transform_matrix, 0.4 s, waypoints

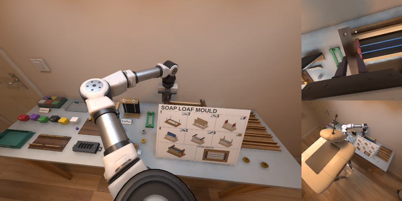R 767 -42 1015, 0 0 -100, -1 -100 0, 27. Base. Camera 253 8 1487, 73 7 -68, 10 -100 0
matrix: 1.000 -0.014 0.003 0.767 -0.014 -1.000 -0.005 -0.042 0.003 0.004 -1.000 1.015; gripper: 0.027
base: 0.000 0.000 0.000

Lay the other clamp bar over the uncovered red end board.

matrix: 1.000 -0.013 0.003 0.766 -0.013 -1.000 0.004 -0.070 0.003 -0.004 -1.000 1.002; gripper: 0.000
base: 0.000 0.001 0.000
